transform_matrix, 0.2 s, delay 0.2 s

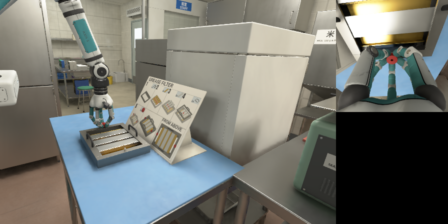R 465 0 53, 0 0 -100, -52 86 0, 21, tips 0 -19 146, 18 -6 146, 11 15 146, -11 14 146, -18 -6 146. Base. Camera 221 -859 408, 56 77 -32, 82 -58 4
matrix: -0.855 -0.519 0.004 0.465 -0.519 0.855 0.001 0.000 -0.004 -0.002 -1.000 0.053; gripper: 0.021; thumb: 0.000 -0.019 0.146; index: 0.018 -0.006 0.146; middle: 0.011 0.015 0.146; ring: -0.011 0.014 0.146; little: -0.018 -0.006 0.146
base: 0.000 0.000 0.000

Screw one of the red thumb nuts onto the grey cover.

matrix: -0.955 0.298 0.001 0.465 0.298 0.955 -0.003 0.000 -0.002 -0.002 -1.000 0.053; gripper: 0.006; thumb: 0.000 -0.009 0.141; index: 0.004 -0.001 0.139; middle: 0.004 0.002 0.139; ring: -0.003 0.002 0.138; little: -0.002 -0.004 0.138
